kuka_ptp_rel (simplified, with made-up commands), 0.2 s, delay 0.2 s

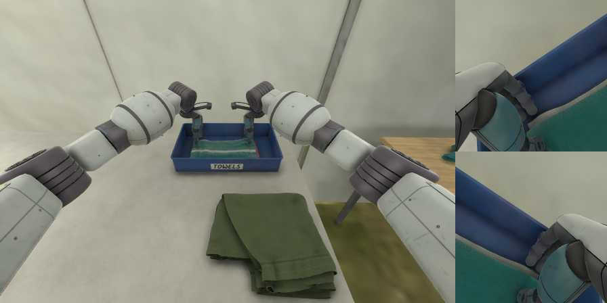R joints 100 21 -65 64 48 -74 38, 969 -101 54, -15 0 -99, 99 -1 -15, 40, tips 21 28 153, 30 89 154, 6 88 154. L joints 101 25 -66 64 52 -73 35, 969 146 52, -16 0 -99, -99 1 16, 39, tips 21 -29 153, 30 -88 155, 6 -88 155. Torso joints 395. Base. Head 0 39. Camera 235 0 556, 78 0 -63, 0 -100 0

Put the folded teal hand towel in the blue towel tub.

R: PTP_REL {A1 0.15, A2 0.89, A3 0.31, A4 2.40, A5 -1.42, A6 0.17, A7 1.26}
R: GRIP(42.7)
R: SET_thumb({thumb_x 0.8, thumb_y -1.3, thumb_z 0.0})
L: PTP_REL {A1 0.14, A2 1.00, A3 0.35, A4 2.44, A5 -1.43, A6 0.21, A7 1.24}
L: GRIP(43.5)
L: SET_thumb({thumb_x -0.2, thumb_y 1.2, thumb_z 0.0})
